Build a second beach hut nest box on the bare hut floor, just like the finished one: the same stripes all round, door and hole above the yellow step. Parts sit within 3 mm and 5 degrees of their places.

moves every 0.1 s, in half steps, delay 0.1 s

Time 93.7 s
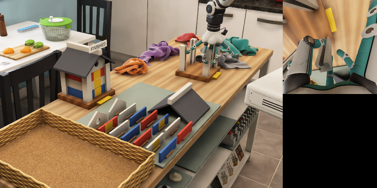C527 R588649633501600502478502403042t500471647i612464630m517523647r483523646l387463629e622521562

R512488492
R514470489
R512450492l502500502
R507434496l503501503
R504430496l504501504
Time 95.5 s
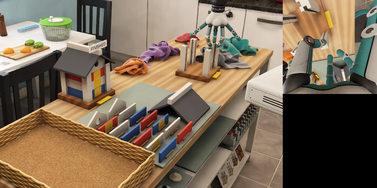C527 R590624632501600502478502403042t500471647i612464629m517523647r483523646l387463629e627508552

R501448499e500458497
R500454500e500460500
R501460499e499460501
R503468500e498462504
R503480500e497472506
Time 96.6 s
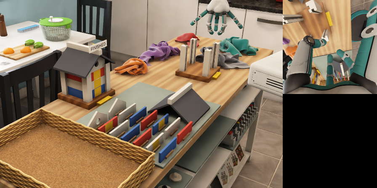C527 R590612632501600502478502403042t500471647i612464629m517523647r483523646l387463629e627496552

R481508474500514500500
R460516452501524501500
R442524436500534503500t500502500m499499500r500499500
R434528425499542501500t500505500m497496500r502496500
R431530422499544501500t500505500
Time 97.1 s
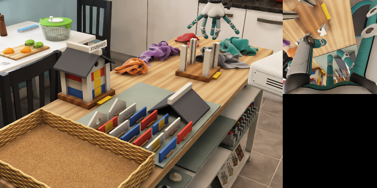C527 R578617618501600502453502412039t500473647i612464629m517522647r484523646l387463629e623495548

R431530419500542503500t500505500m497496500r503496500
R433530421500542503500t500505500m496496500r503496500
R433530421499544501500
R431532422499544501500t500502499m498498499r501499499
R431532422497544503500t500504499i496501504m498497499r502498499l504501504
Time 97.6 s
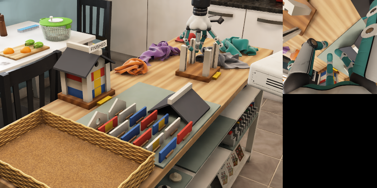C527 R560625598501600502425502434026t500479647i612464629m512517647r487518646l387463629e614496543

R433530421498544504500t500500499i500499500m500499500r500501500l500500499
R433530421500544503500t500503499i498500501m499498499r501498499l502501502
R434532422499544501500i498500501m499498499l502501502
R431530425499544501500i497501503l502501502
R431530422499544501500i495502504r501499500
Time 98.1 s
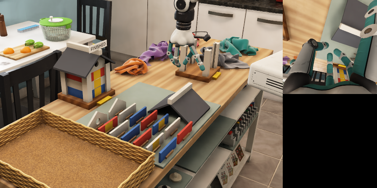C527 R539635575501600502403501475021t500483645i609464632m511515645r488516645l391465633e601500538

R433530421497544503500i494502505l502500501
R434530422497542503500i496502503
R433530423499542501500t500497501i507498494m501502501r500501501l495498495
R431530422499544501500
R431530422499544501500
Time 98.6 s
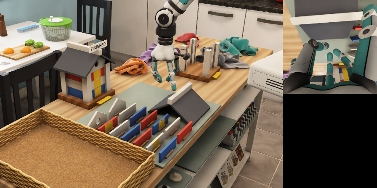C527 R522643555501600501401501511021t500482645i608465633m511515646r489516646l391464632e587509532

R431530422500544503500t500499501
R433530423500544503500
R437532425499542501500
R449538441499532501500
R467540460499522501500
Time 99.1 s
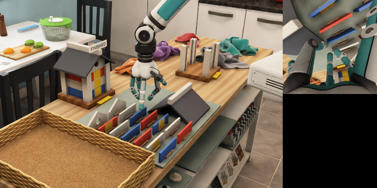C527 R503653534501600500413500549024t500480647i613463629m511516646r488517646l387463629e575521523

R485524481499512501500
hold
hold
hold
hold
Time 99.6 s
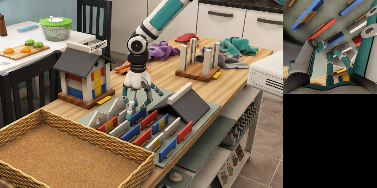C527 R500657531500600500417500556024t500480647i613463629m511516646r488517646l387463629e572524522

hold
R503514500
R503528500t500502500m500499500r500499500
R503530500t500505500m498497500r502496500
R503524500t500505500
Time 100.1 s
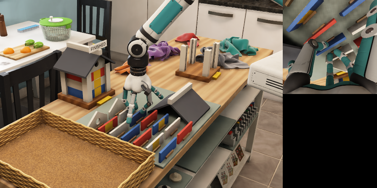C527 R499662531500600500417500556021t500482647i613463629m511515646r489516646l387463629e570527522

R503512500t500505500m497496500r502496500
R503502500t500505500m497496500r503496500
Rt500505500m497496500
Rt500505500m497496500r503496500
Rm497496500r503496500
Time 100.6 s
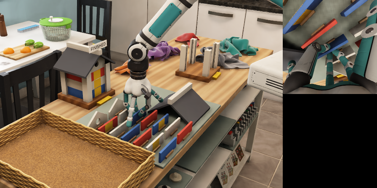C527 R500664531500600500417500556009t500489647i613463629m507511647r492511647l387463629e570528523

Rt500502499m499499499r501499499
Rt500513492i497501502m494491493r506491493l503501503
R503496500t500523483i494502505m488483486r512484486l506502505
R503488500t500529476i494502505m485478480r515479481
R503474500t500528477i494502505m485479481l506502505
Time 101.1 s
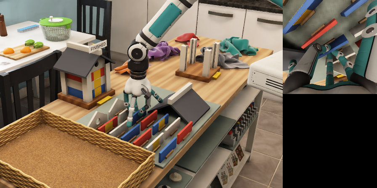C527 R500664531500600500417500556004t500491646i608465633m506509646r494509646l392465633e570527523

R501454499t500527479i494502505l506502505
R504440504501502501500i494502505m486479482l506502505
R518440527500518500500i494502504r514479483l506502504
R531450553500538500500i494502504l506502504
R541460577500552500500i493502504l506502504
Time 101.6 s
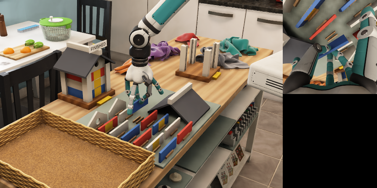C527 R503650536500600500426500567004t500492645i599468640m506509646r494509645l400467639e577518525

R547464590500560500500i493502504l507502504
R550466593500564500500i493502504l506502504
R551466592500564500500i494502503m487478482
R550466593500564500500i495502502l503501502
R551468595500564500500l501501500
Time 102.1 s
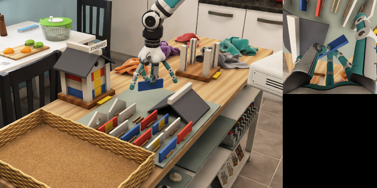C527 R516641564499600500482500598004t500492646i589471645m506509646r494509645l408470644e587510535

R551468595500564497500
R550466593500562497500
R549466595501562499500r513479482l502501501
R550468593500564500500
R550466593500564500500
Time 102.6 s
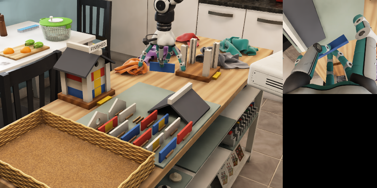C527 R528633588500600499536501593004t500492646i589471645m506509646r494509645l409471645e596507545

R551466595501564499500
R551468595501564499500
R550468593501564499500
R549470595501562499500
R551472595500562500500
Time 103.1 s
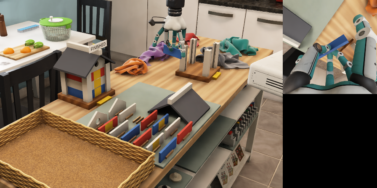C527 R542624616500600499586500551004t500492646i589471645m506509646r494509645l410471645e603507554

R551478595500564500500
R550484596503564500500
R551492597503564500500
R554496598500564500500
R554498598500564500500
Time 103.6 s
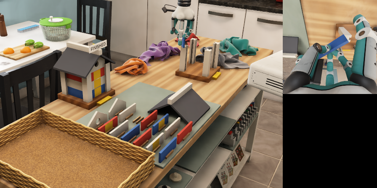C527 R554621641500600499600500498004t500492646i589471645m506509646r494509645l410471645e608513567

R551498597501562499500
R549500592501560499500
R543504580501554499500
R528512550500534500500
R512518519501514501500
